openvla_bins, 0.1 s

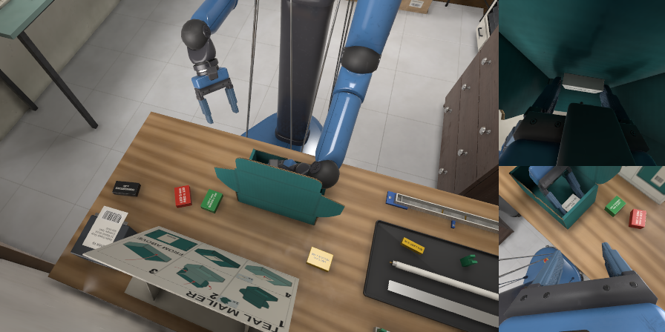R -80 -153 930, 27 86 44, -86 42 -29, 73. L 36 46 950, -67 12 74, -34 83 -44, 77. Base. Camera 1680, -5 -48 -88

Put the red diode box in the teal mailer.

121 139 127 122 134 131 198 129 123 117 128 128 128 209 128 128 128
